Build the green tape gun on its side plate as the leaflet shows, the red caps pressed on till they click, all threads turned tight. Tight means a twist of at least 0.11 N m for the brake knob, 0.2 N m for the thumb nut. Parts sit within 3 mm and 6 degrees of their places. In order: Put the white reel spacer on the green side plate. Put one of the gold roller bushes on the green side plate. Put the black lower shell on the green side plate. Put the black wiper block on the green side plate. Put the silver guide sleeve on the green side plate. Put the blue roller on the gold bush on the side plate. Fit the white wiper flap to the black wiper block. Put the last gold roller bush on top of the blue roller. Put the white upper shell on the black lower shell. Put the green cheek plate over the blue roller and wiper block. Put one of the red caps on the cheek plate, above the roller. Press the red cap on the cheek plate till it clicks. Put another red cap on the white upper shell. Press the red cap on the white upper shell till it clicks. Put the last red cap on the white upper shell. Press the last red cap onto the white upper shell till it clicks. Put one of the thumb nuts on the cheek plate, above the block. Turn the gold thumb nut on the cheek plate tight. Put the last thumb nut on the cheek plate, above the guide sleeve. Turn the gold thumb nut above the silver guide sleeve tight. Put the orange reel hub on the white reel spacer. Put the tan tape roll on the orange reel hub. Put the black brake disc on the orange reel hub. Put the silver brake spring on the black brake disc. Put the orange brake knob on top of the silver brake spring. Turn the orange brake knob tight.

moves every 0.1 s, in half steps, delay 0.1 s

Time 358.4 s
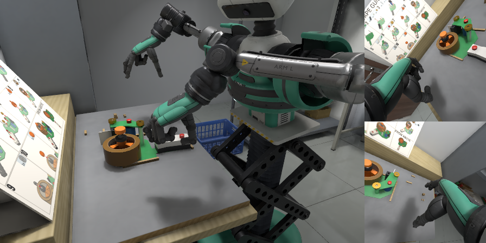C525 R463550466499600499400499494096t515488623i524606624m506606625r490541566l479539559e495512554 L489567370499600498600501496026t516481607i517425607m507456574r490459566l479461559e589522327

hold
hold
hold
hold
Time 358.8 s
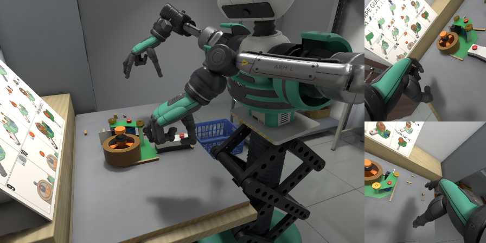C525 R463550466499600499400499495096t515488623i524606624m506606625r490541566l479539559e494512553 L489567370499600498600501496026t516481607i517425607m507456574r490459566l479461559e589522327

hold
hold
hold
hold
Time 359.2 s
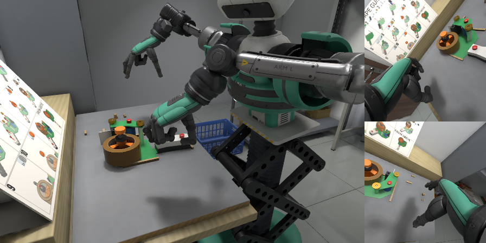C525 R463550466499600499400499495096t515488623i524606624m506606625r490541566l479539559e494512553 L489567370499600498600501496026t516481607i517425607m507456574r490459566l479461559e589522327

hold
hold
hold
hold
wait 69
done
